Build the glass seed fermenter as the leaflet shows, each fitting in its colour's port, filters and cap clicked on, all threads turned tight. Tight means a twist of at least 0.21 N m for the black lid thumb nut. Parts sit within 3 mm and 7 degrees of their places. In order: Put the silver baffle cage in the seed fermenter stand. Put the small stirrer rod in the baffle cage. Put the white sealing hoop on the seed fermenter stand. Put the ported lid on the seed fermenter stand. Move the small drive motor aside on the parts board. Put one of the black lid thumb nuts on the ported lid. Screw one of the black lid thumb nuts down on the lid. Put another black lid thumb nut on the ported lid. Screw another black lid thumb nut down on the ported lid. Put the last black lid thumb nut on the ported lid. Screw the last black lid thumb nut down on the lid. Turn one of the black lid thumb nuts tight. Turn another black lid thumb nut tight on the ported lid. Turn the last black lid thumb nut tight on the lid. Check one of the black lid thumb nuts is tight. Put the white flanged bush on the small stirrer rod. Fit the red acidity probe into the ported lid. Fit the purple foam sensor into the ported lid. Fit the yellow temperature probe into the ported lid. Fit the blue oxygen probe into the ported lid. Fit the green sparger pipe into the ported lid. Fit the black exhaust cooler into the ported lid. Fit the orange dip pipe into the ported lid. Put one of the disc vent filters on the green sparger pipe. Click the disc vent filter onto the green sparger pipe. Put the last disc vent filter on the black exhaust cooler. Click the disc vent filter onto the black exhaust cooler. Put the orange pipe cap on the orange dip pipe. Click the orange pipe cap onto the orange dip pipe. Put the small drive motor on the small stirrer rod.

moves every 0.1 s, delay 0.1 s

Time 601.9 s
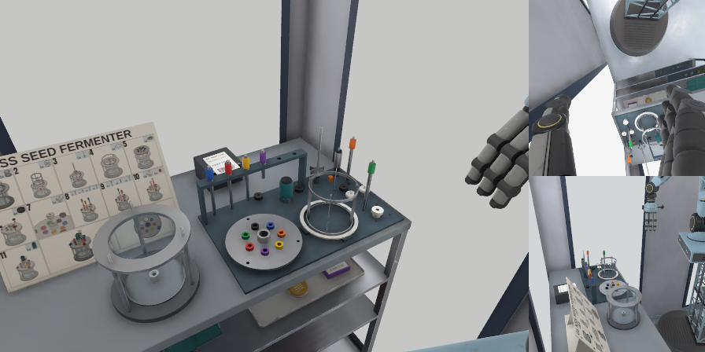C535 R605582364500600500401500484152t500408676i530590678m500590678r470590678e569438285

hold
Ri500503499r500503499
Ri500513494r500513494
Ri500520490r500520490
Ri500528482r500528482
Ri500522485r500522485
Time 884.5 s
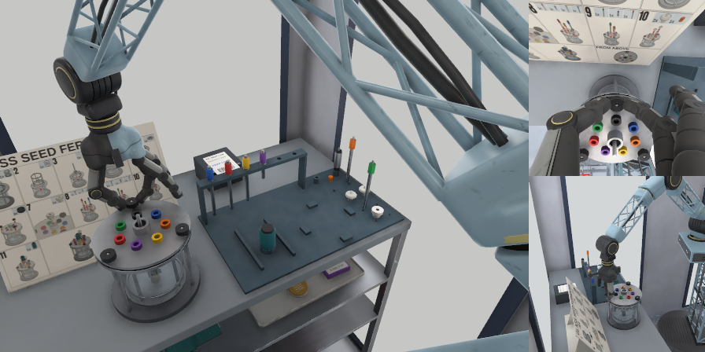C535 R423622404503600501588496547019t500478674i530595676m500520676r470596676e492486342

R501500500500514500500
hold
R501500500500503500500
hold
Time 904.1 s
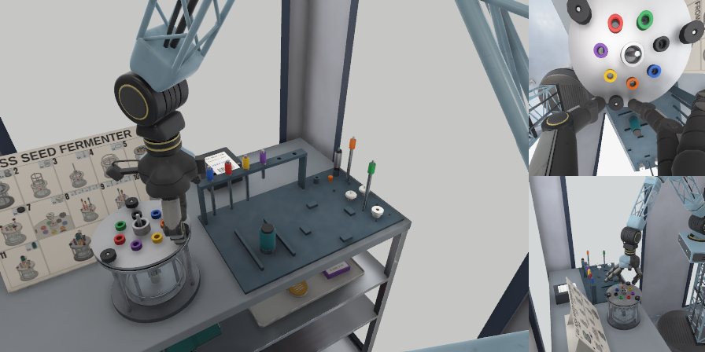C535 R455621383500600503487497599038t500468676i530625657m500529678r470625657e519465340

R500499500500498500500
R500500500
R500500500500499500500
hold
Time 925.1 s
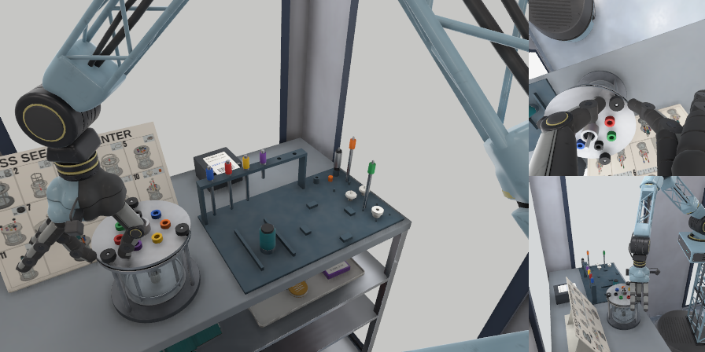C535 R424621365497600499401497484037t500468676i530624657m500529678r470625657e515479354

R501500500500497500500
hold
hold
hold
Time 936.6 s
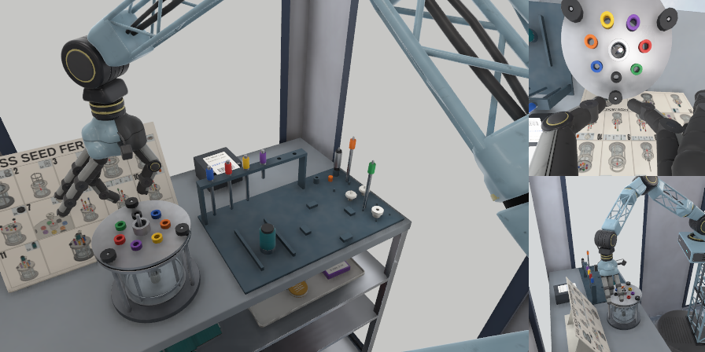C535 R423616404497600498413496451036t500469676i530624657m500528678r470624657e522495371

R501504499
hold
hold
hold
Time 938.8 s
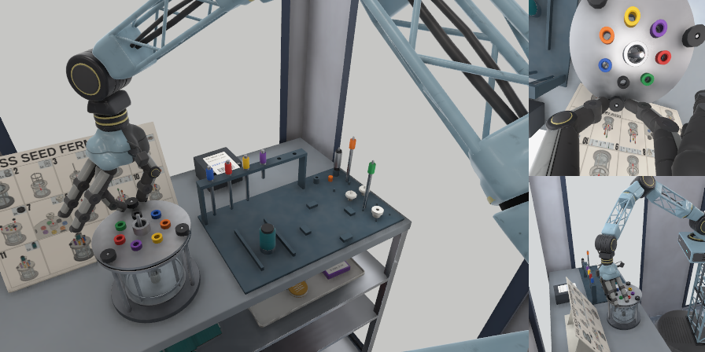C535 R424621404498600497428496431023t500476676i530624657m500523678r470624657e523499374

R500501500500512500500t500517493i500494505m500470487r500497503e498499498
R500501500500516500500t500531485i500493506m500454473r500493506
R500501501500515500500t500533483i500492506m500451469r500492507
R500500500500510500500t500533483i500492506m500450468r500490508
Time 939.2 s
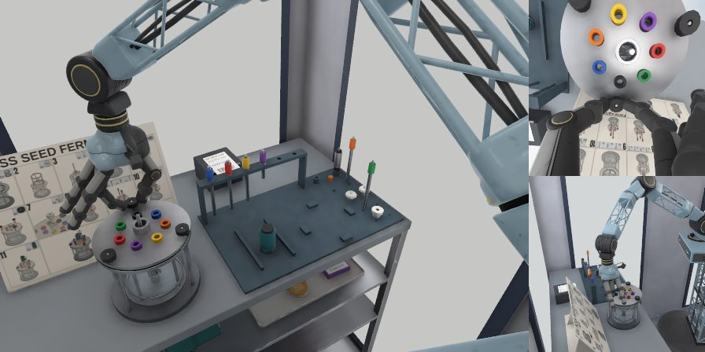C535 R423622404497600498418496444019t500477675i530619661m500520677r470620661e522499374

Ri500492506r500492506
Ri500492505m500451469r500493505
Ri500492505r500495503
Ri500492505r500497502
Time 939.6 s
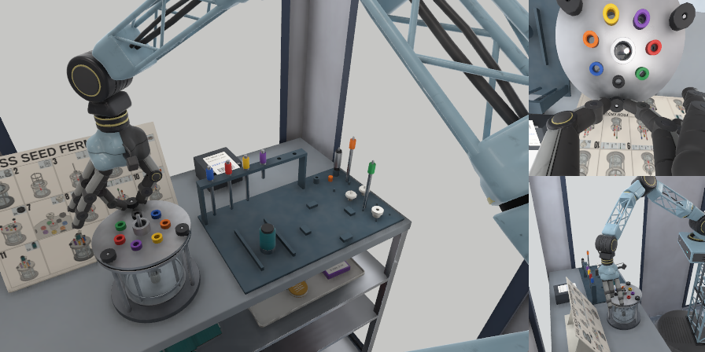C535 R423622404497600498415496448018t500478674i530610668m500519677r470610669e521498373

Ri500492505r500496502
R500500500500503500500i500492505r500495503
R500500500500510500500i500492504
R500500500500516500500r500495503
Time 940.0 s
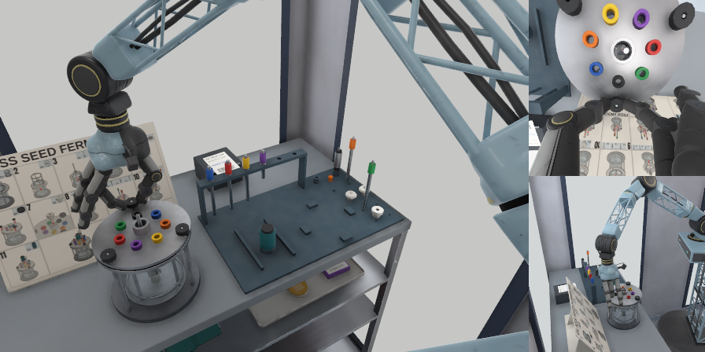C535 R423622404497600498413496451019t500478674i530600674m500520677r470605672e521498372

R500500500501513500500
Ri500497501
R501500500500503500500
hold
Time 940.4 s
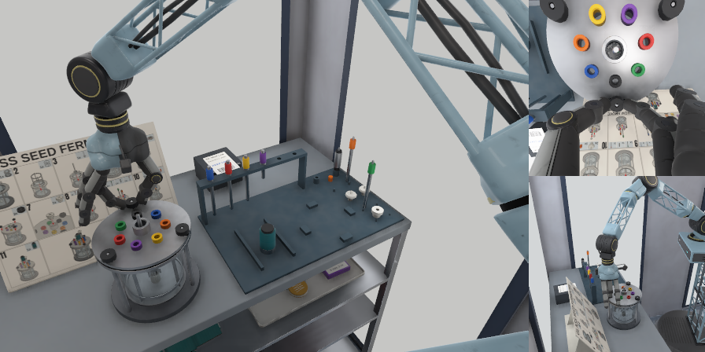C535 R423622404497600499409496460019t500478674i530596676m500520677r470601674e520496371

hold
Rt500517494m500472488
Rt500499500m500499500
Rm500500501
Rm500500499
Rt500500499m500499499
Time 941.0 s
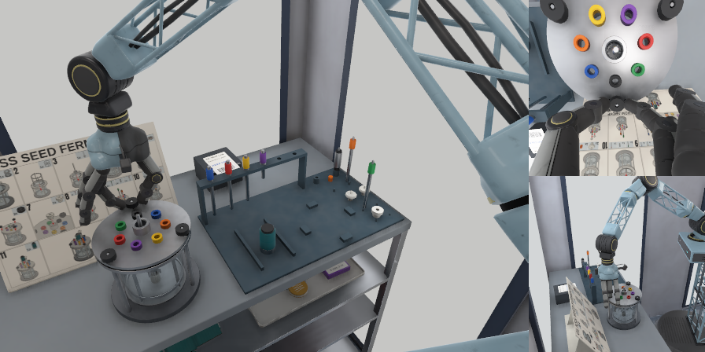C535 R423622404497600498408496461023t500476675i530595676m500522678r470601674e521496371

R500500500t500499500m500500499
Rt500496500m500503500
Rt500495500
hold
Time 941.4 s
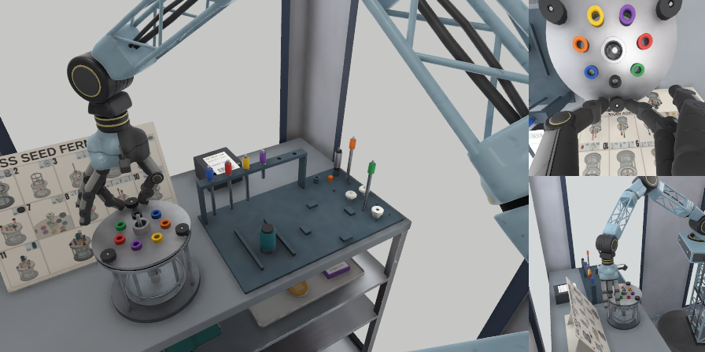C535 R423622404497600499408496462028t500473674i530595676m500525678r470601674e520496371

Rt500496500
hold
Rt500499500
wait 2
R500484500t500497501i500514493m500504500r500511493
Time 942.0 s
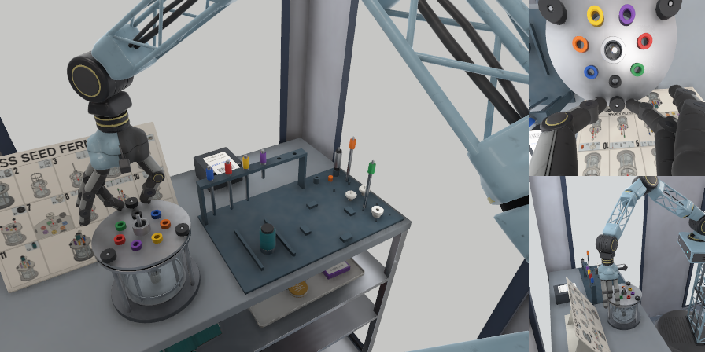C535 R423622404497600499408496462032t500470674i530595676m500526678r470601674e520496371

R502469500i500517491r500514491
R512463502501500500500i500517490r500514491
R527473503501501500500t500499501i500516489r500512491e525478494
R541490507502502500500i500514490m500501500r500509492e533479496
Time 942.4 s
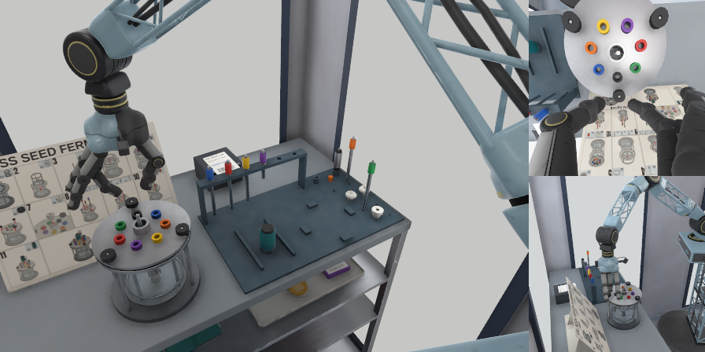C535 R426611404497600500408497462038t500468675i530611667m500529678r470615665e523491368

R551505508502503501500i500511492
R556513508502503501500i500506495r500505496
R557514508503503501500r500503497
R557514508503503500500
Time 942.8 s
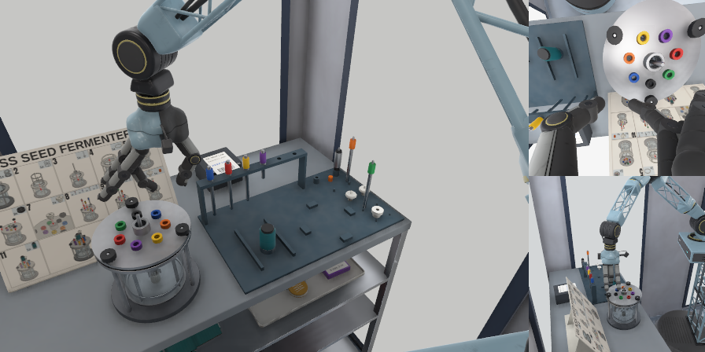C535 R450613408495600504406496466039t500468676i530623658m500530678r470619662e541480366

R556514508503503500500i500502498r500505496
R556513509503502500500r500503497
R557513508503502501500e531489495
R557513508503503501500i500503497r500505496e530491495
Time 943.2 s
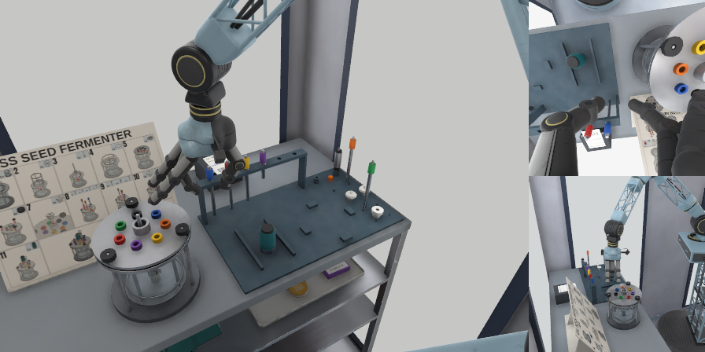C535 R472619412494599509405497469039t500468676i530623659m500530678r470617663e553475363

R557514508503503500500r500505496
R556514508503503500500
R555514508503503500500r500505496
R556514508503503500500r500504496
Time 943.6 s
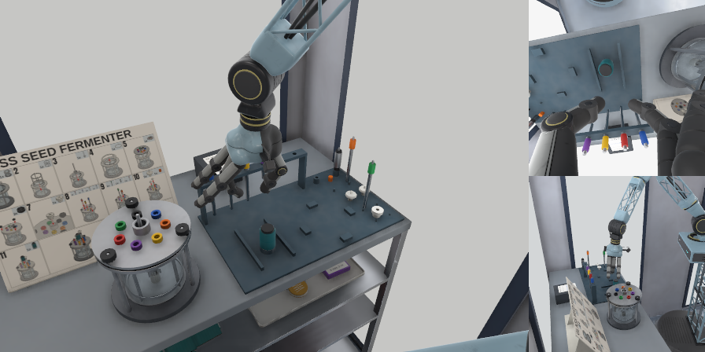C535 R495625415493599513404497473039t500468676i530622659m500530678r470622660e563471361

R556513509503502500500r500503497
R556513508503502501500r500503497
R557514508503503501500r500504496
R557514508503503500500e521499497
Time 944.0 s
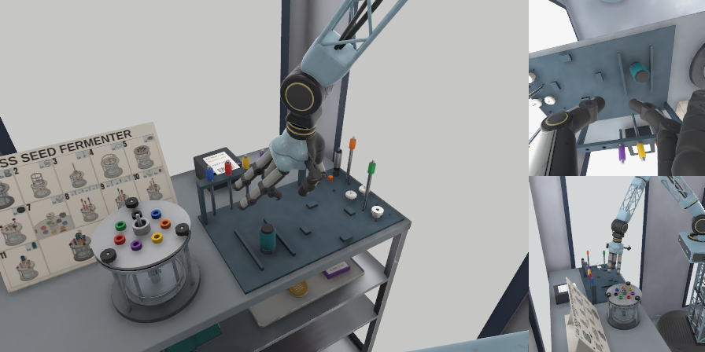C535 R518630419493598517403497476039t500468676i530622659m500530678r470621660e572470359

R555514508503503500500e519500498
R555514508504503500500r500505496e518501498
R557514508504503500500e517502499
R557514508503503500500r500503497
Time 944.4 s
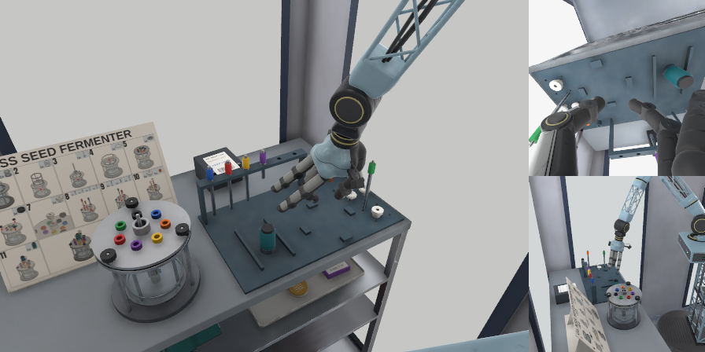C535 R541636423493597522402498480039t500468676i530622659m500530678r470624657e581471359

R556514509503503500500
R552517511503502500500
R546521513503502500500
R536525515
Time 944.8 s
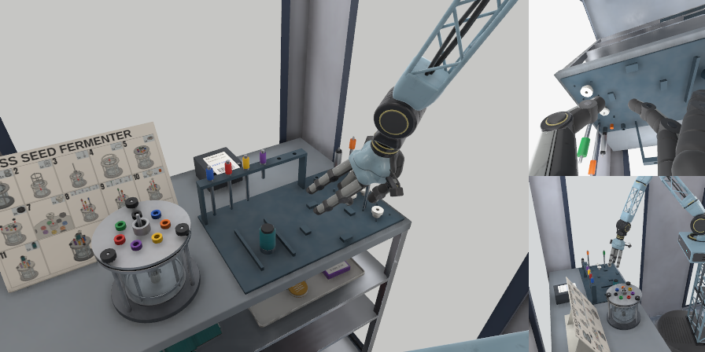C535 R560642427493596526402498482039t500468676i530622659m500530678r470625657e587473360

R525527517501501499500
R516522515
R509515511
R505509506
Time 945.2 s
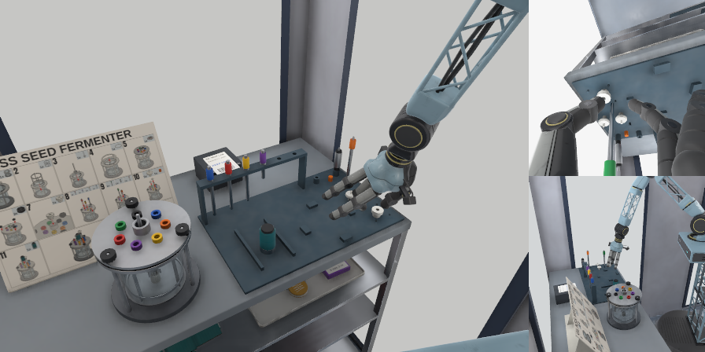C535 R570653433494596527401498483039t500468676i530622659m500530678r470625657e591482368

R504506504
R502504502
R501502501
hold
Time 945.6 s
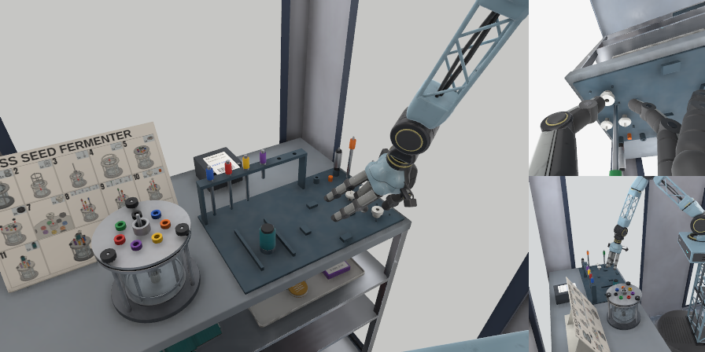C535 R571654434494596527401498484039t500468676i530622659m500530678r470625657e590484369

hold
hold
hold
R506503504
R511507508
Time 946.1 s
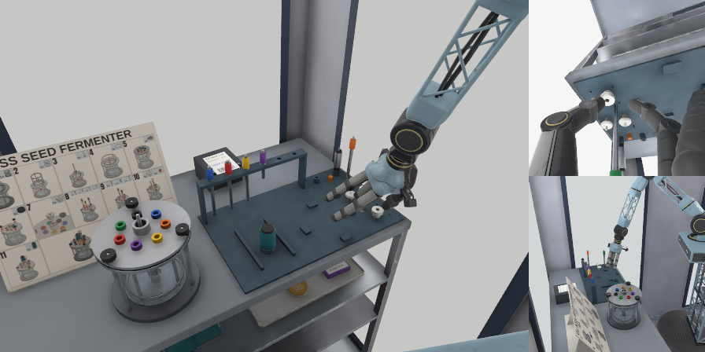C535 R571654435494596527401499484039t500468676i530622659m500530678r470625657e591484369

R512510509
R509509507
R503509504
R501508504
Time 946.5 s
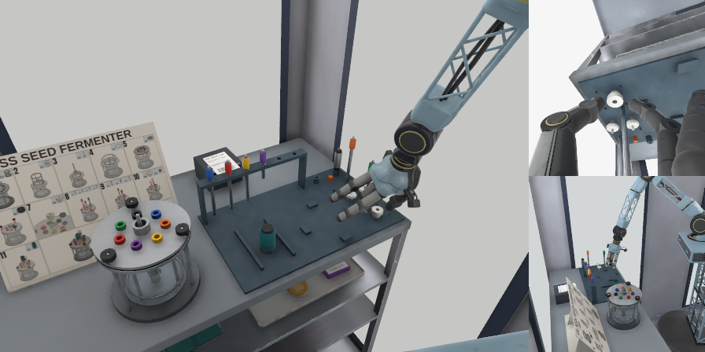C535 R575658438494596527401498484039t500468676i530622659m500530678r470625656e595488371

R500506503
R500504502
R500503501
hold
